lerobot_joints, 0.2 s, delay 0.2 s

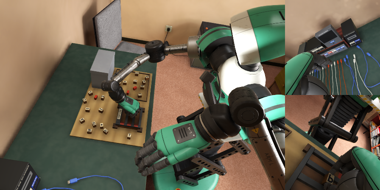R joints 68 29 -72 78 100 -105 -113, 424 -107 56, 0 0 -100, -95 30 0, 7, tips 15 32 124, 16 63 125, 7 45 63, -10 42 56, -22 42 51. L joints 104 69 -53 109 84 -104 37, 438 301 449, 0 0 -100, -100 0 0, 96, tips 15 12 123, 21 -106 124, 4 -106 125, -13 -107 122, -28 -104 102. Torso joints 283. Base. Camera 583 498 902, -21 -64 -74, -98 18 12
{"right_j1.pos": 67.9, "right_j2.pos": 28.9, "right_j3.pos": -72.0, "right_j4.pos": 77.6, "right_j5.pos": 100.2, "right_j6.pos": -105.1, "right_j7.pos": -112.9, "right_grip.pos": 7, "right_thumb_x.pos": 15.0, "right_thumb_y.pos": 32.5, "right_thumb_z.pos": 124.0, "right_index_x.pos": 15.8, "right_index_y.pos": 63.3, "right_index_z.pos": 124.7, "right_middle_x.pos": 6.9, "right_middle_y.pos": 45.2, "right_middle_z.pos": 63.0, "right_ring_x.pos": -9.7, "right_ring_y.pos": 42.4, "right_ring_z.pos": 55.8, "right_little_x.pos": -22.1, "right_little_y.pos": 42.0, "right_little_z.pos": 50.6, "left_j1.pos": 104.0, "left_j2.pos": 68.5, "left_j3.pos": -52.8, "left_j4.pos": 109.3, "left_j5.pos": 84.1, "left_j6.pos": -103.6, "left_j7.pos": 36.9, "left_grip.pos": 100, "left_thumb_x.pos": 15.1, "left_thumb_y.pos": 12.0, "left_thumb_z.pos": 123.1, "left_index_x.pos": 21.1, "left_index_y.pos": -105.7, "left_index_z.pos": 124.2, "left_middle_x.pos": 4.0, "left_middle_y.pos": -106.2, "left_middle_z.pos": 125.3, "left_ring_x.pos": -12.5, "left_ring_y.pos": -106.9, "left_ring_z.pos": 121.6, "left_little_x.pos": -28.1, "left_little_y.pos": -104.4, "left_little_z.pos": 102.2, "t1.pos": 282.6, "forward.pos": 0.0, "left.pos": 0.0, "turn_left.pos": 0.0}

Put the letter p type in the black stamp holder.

{"right_j1.pos": 67.9, "right_j2.pos": 29.1, "right_j3.pos": -72.8, "right_j4.pos": 77.3, "right_j5.pos": 100.3, "right_j6.pos": -104.4, "right_j7.pos": -113.4, "right_grip.pos": 0, "right_thumb_x.pos": 15.8, "right_thumb_y.pos": 43.1, "right_thumb_z.pos": 120.9, "right_index_x.pos": 17.2, "right_index_y.pos": 53.2, "right_index_z.pos": 121.6, "right_middle_x.pos": 6.9, "right_middle_y.pos": 44.7, "right_middle_z.pos": 63.2, "right_ring_x.pos": -9.8, "right_ring_y.pos": 42.5, "right_ring_z.pos": 55.7, "right_little_x.pos": -21.4, "right_little_y.pos": 41.2, "right_little_z.pos": 51.2, "left_j1.pos": 104.0, "left_j2.pos": 68.5, "left_j3.pos": -52.8, "left_j4.pos": 109.3, "left_j5.pos": 84.1, "left_j6.pos": -103.6, "left_j7.pos": 36.9, "left_grip.pos": 100, "left_thumb_x.pos": 15.1, "left_thumb_y.pos": 12.0, "left_thumb_z.pos": 123.1, "left_index_x.pos": 21.1, "left_index_y.pos": -105.7, "left_index_z.pos": 124.2, "left_middle_x.pos": 4.0, "left_middle_y.pos": -106.2, "left_middle_z.pos": 125.3, "left_ring_x.pos": -12.5, "left_ring_y.pos": -106.9, "left_ring_z.pos": 121.5, "left_little_x.pos": -28.1, "left_little_y.pos": -104.4, "left_little_z.pos": 102.2, "t1.pos": 282.4, "forward.pos": 0.1, "left.pos": 0.0, "turn_left.pos": 0.0}
